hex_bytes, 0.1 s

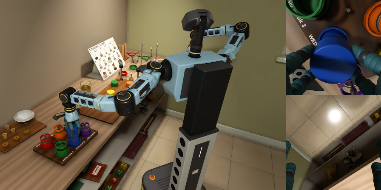R 400 643 1583, 0 100 0, -90 0 -43, 112, tips 19 -66 131, 19 66 131, -19 66 131, -19 -66 131. L -333 808 940, 1 100 0, -58 0 81, 44, tips 19 30 131, 19 -31 131, -19 -29 131, -19 29 131. Base. Camera 927, 3 51 86, 100 -6 0

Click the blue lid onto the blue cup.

80080080080080080000080080080080080080080080080080080080080380082D800800800BC1800800800800800800800800800800800800800800800
